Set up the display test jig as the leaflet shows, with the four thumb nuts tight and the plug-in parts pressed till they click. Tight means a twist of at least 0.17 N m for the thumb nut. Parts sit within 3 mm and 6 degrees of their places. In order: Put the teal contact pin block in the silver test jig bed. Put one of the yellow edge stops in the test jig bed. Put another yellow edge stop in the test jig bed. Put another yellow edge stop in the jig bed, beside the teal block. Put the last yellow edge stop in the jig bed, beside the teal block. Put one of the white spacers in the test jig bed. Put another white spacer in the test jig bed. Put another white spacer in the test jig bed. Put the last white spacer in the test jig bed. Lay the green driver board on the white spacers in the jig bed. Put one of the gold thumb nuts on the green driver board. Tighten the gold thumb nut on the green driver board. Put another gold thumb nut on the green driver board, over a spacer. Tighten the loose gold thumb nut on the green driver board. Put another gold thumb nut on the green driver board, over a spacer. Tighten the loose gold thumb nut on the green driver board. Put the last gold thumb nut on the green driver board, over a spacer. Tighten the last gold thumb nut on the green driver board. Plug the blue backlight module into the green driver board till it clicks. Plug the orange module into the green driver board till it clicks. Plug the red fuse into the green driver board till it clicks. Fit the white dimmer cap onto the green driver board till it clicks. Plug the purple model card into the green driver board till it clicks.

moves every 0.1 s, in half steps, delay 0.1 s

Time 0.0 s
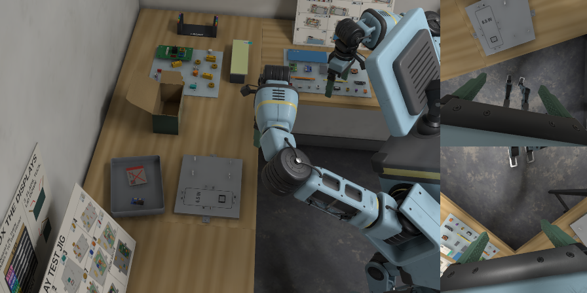C546 R608797620499600500444499417110e679755647 L547794553500600500557500582110e550751477

hold
R500492500e494516505 L500492500e493516504
R502474499501500502500e483534511 L502474499501500502500e485532510
R502458499e479534510 L502458499e486532517
R500450500e479524502 L500448500e492522522
R500454500500500500500e481510496 L500454500
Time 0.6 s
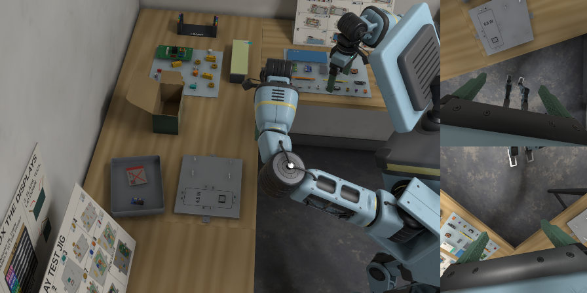C546 R609789620498600500444499417110e675761649 L547785553499600501557500582110e548757480

R500466500e481514493 L500466500e504516523
R498484501499500498500e484520493 L498484501e502526521
R496508501e489526496 L497512503497500497500
Re490516498 L498510501
hold
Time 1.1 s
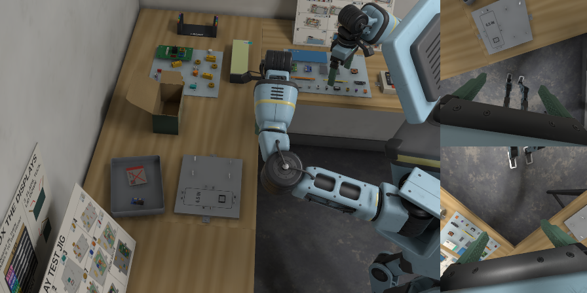C546 R608786620499600499444499417110e672765647 L547782553501600500557500582110e548759483

hold
hold
B501499502
B503496507
B507493514
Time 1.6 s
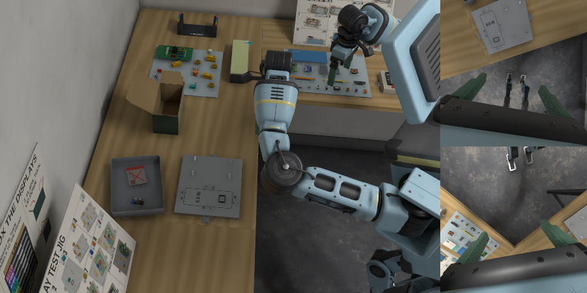C546 R607785620499600500445500417110e670765648 L547781552500600500557500582110e548759483

B511489521
R500500503 B515484529
B518480536
B521478543
B524475548
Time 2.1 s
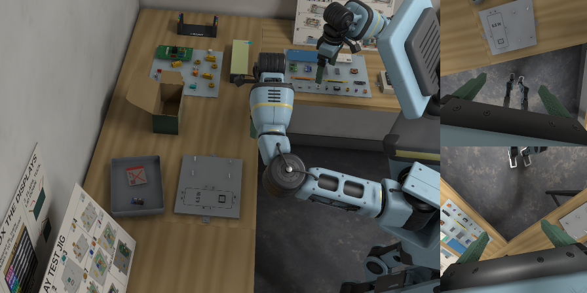C546 R593785623499600500455499411110e652765658 L541781549500600500547500588110e550759480

B527472554
B530470558
B533468563
B534466566
B535465569
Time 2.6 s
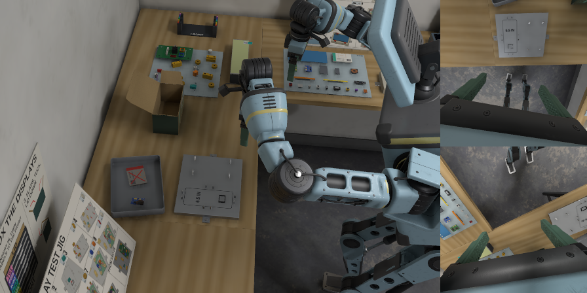C546 R564785625499600500475499403110e614765672 L530781541500600500526500597110e555759475

B536464570
B537464571
B537464571
B537464571
B536465570
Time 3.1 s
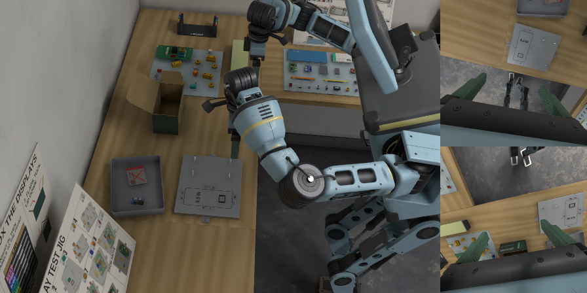C546 R531785618500600499502499400110e567765677 L519781528500600500500500600110e561759471

B535466568
B533467564
B531469560
B528471556
B525474551
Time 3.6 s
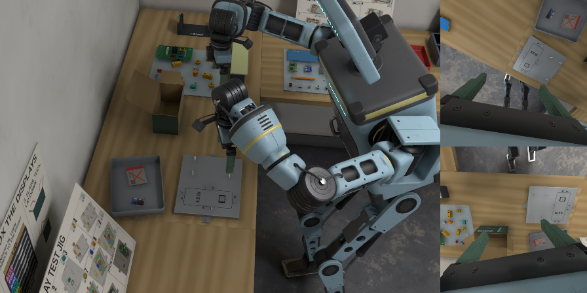C546 R504785605500600499525499403110e525765671 L513781515500600500476500597110e567759469

B523477545
B520480539
B516483532
B512487525
B508490517
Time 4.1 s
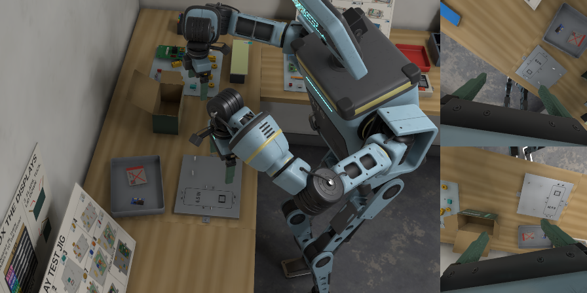C546 R489785595500600499538499408110e501765662 L511781507500600500463500593110e571759469

B505494510
hold
hold
hold
hold
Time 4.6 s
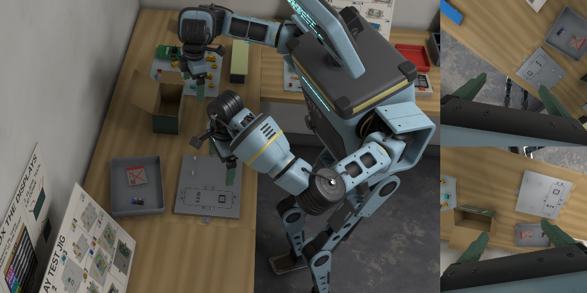C546 R488785593500600499540499408110e499765661 L511781505500600500462500592110e571759469

hold
R498502523500504500500e507490523 L500500497
R499504545500508500500e515482552 L504502492e509490492
R498506572500512500500e525484576 L508500488500498500500e518486487
R498508588500514500500e531498584 L510500481e517490486
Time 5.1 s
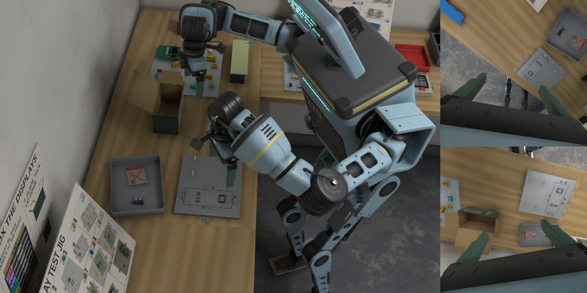C546 R487786602500600499535500406110e501762671 L512782504500600500461500592110e573758468

R496508598500518500500e537508587 L512502474500496500500e526486481
R497510602502518499500e544512586 L516506466e532484476
R497508602500518500500 L519502460500496500500e536482475
R500512602500518500500 L522504455500496500500e541480474
R500514602502518499500 L523506452500494500500e543480474
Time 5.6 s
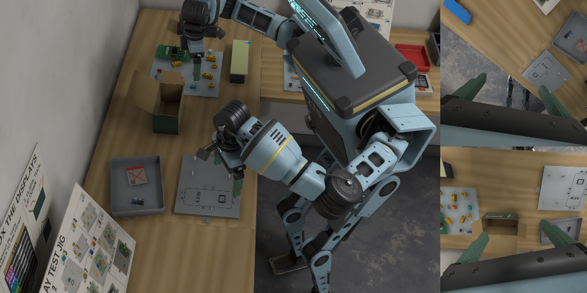C546 R487789629500600499519499402110e514765694 L517783495501600500458500591110e582753461

R498514603502518499500 L524504448500494500500e549474474
R500518602502518499500 L526508444500494500500e547478476
R500520602500518500500 L528506443500494500500e545490475
R501518601500518500500 L528504443500494500500
R503522602502518499500 L526506444500494500500
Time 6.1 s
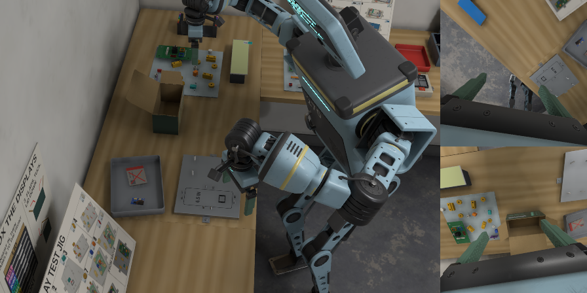C546 R487793654500600499504499400110e528767709 L523784482500600500454500589110e592749456

R503524600503518500500 L525506445500494500500
R503524600501518502500 L526506447500494500500
R504526601500518500500 L526506450500494500500
R504528601502518499500 L524506454
R506530600502518499500 L518506459500496500500
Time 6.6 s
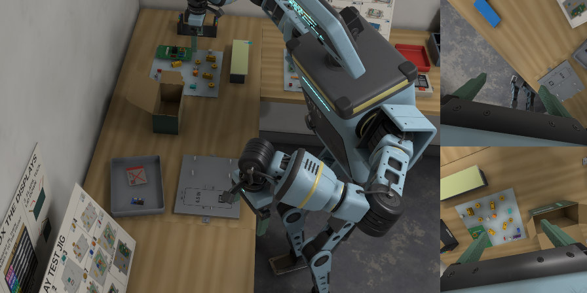C546 R488801683500600499485499401110e550768722 L530786466500600500449500586110e603753450

R506530597501518502500e551502517 L516504463500496500500
R505526587501516502500 L514502470499496498500
R505522574500514500500 L512502477
R502518558502512499500 L507504484500498500500
R502512543501508502500 L504502489
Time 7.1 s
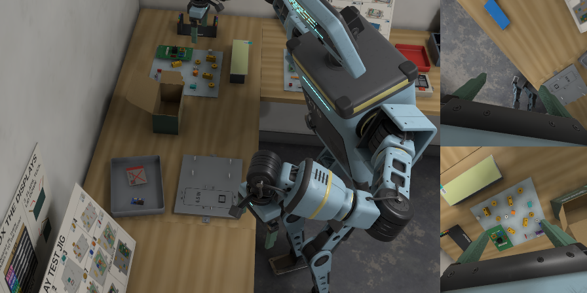C546 R489807704500600499472500404110e560768725 L534787459501600500446500584110e607754449

R502506521501504502500
R501502507
hold
hold
R499482493500504500500
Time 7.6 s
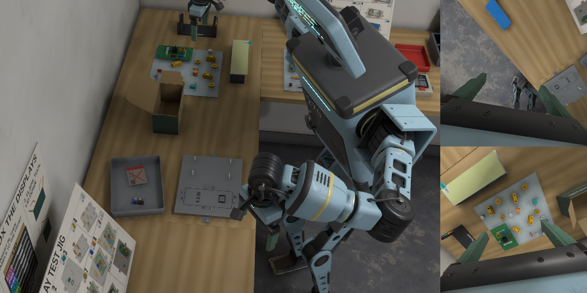C546 R489808708500600500470500405110e562767725 L534787458500600500446500584110e607754449

R497468484500514500500
R495472475500534500500
R495484473500552500500
R494492471500560500500
R494494471500564500460
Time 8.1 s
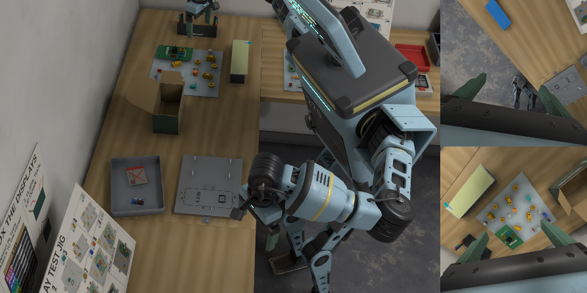C546 R488802702500600500439500421110e558767724 L534787458500600500446500584110e607754449

R495496470500564500460
R494498468500564500460e483506496
R493500470501564502460e483510496
R493502470501562502460
R494506471500562500472
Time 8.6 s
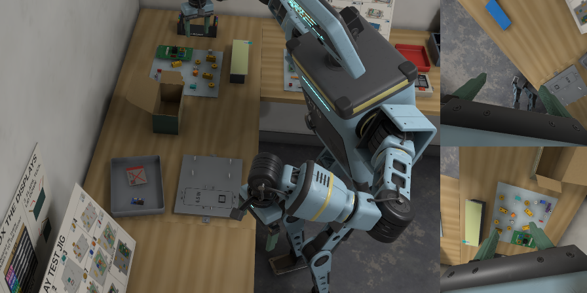C546 R486802694500600501405500468050e554768723 L534787458500600500446500584110e607755449

R495510473500564500500
R495514473500564500500
R497518474500562500500
R496522480501564502500
R496524483501564502500
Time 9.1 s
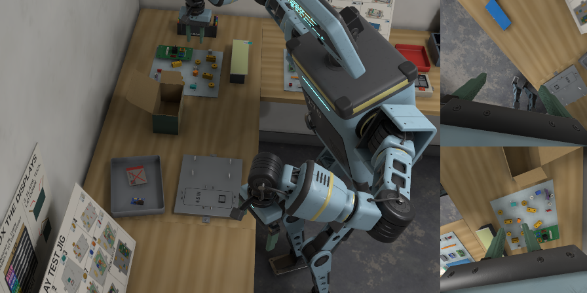C546 R485806687500600501404500527036e551768722 L534787458500600500446500584110e607755449

R498526486500562500500
R498528488498562501500
R498530491500564503500
R499530496501564502500
R500532497500564500500
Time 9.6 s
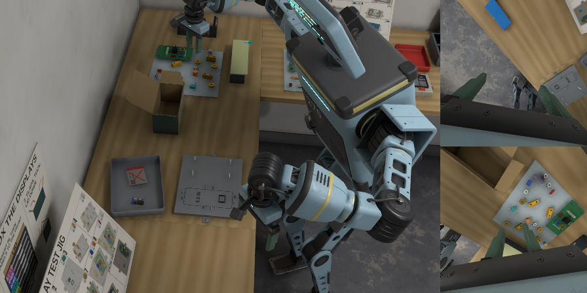C546 R484814684500600501435500576036e550768722 L534787458500600500446500584110e607755449

R500532497500564500500
R500530497500564500500
R499530498501562502500
R500530500501562502500e500508503
R500530500500562500500
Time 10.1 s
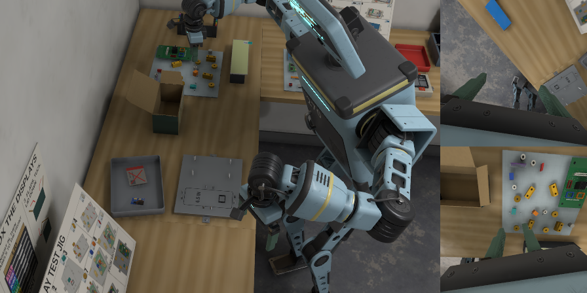C546 R484822684500600501488499599036e550768722 L534787458500600500446500584110e607755449

R500530500498564501500
R501534502500564500500
R500530500501564502500
R502530499501562502500
R502530499500562500500
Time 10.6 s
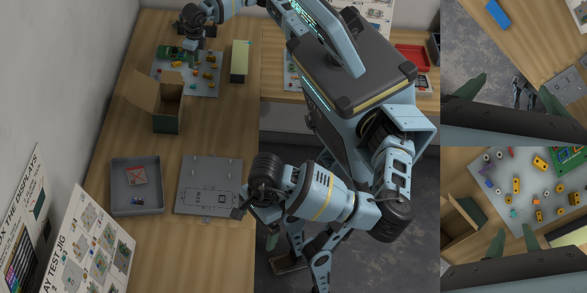C546 R484830684500600500545500589036e550769722 L534787458500600500446500584110e607754449

R500532500500564500500
R500532500501564502500
R500530500501564502500
R500530500500562500500
R500532500500562500500
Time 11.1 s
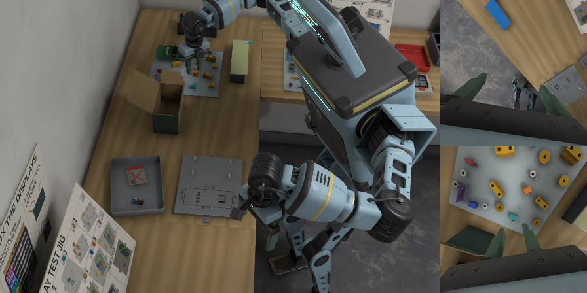C546 R484839684500600500587500549036e549769721 L534787458500600500446500584110e607754449

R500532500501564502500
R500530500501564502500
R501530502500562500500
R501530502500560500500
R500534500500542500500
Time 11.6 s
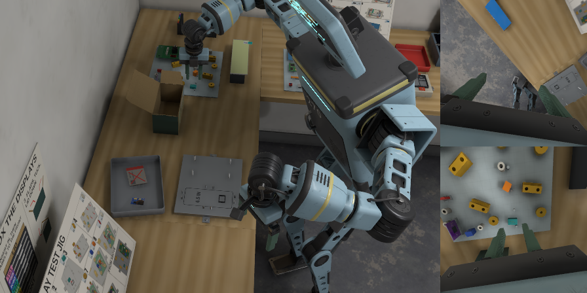C546 R484846684500600500600500498036e548769721 L534787458500600500446500584110e607754449

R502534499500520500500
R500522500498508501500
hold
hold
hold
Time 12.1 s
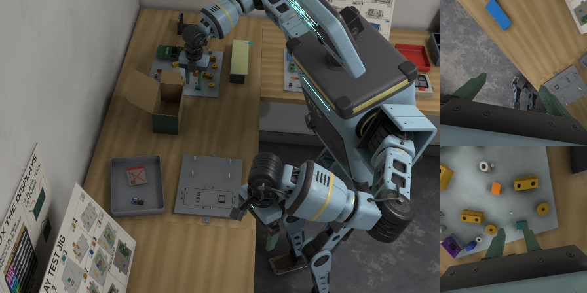C546 R484852684500600500598500482036e546770720 L534787458500600500446500584110e607754449

hold
R500478500
R502454499
R512432495501506502500e522494510
R526428491501510502500e532496513
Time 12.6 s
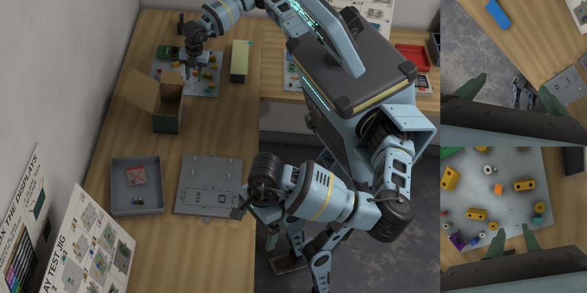C546 R485843683500600500598500481036e549769721 L534787458500600500446500584110e607755449

R551458486500512500500
R565502481500514500500
R554544486502512499500
R528562492500510500500
R510558497
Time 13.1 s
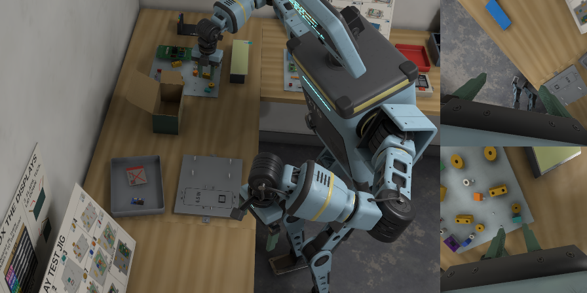C546 R498846680499600501595501470036e556768724 L534787458500600500446500584110e607754449

R503544500
R500524500
R500508500500502500500
hold
hold
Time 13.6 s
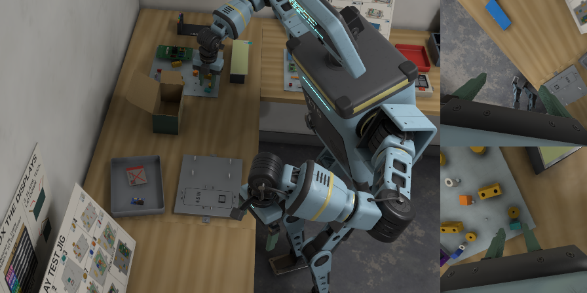C546 R498852680499600501595501469036e554768723 L534787458500600500446500584110e607754449

R502500499
R505498496499500498500
hold
R502500499
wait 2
R501512502
R501524502
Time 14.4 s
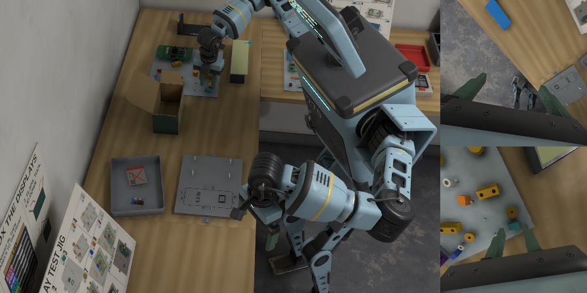C546 R498852679500600500595500469036e554768723 L534787458500600500446500584110e607754449

R500528500
R500522500
R500512500
hold
hold
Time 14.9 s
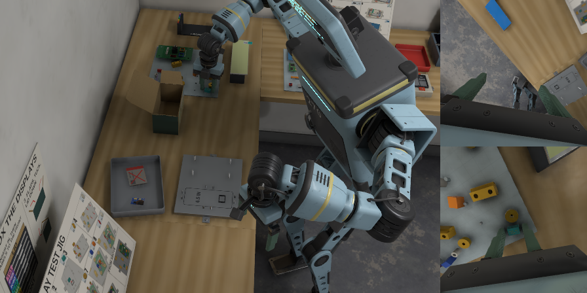C546 R499857680500600500595500469036e553769723 L534787458500600500446500584110e607754449

R500500500498500501464
hold
hold
hold
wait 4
R500476500500498500500
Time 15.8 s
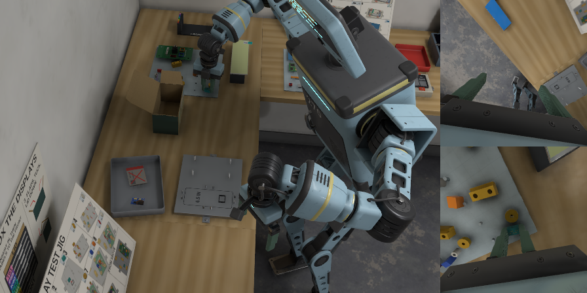C546 R499857680499600500595501469023e553769723 L534787458500600500446500584110e607754449

R500450497500492500500
R497426484500482500500
R496418464502472499500
R494430437502464499500
R491452411500462500500
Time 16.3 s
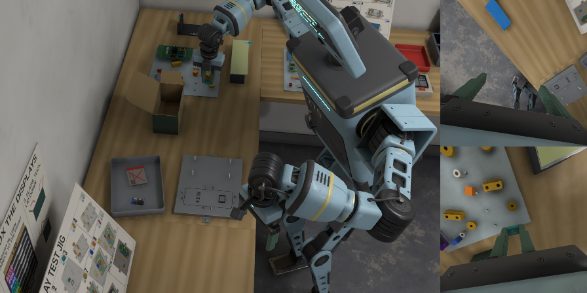C546 R498841674499600500599501484023e553767723 L534787458500600500446500584110e607754449

R490476396500462500500
R491492390499462498500
R492500389499462498500
R494502390500462500500
R498502389500462500500e413518437
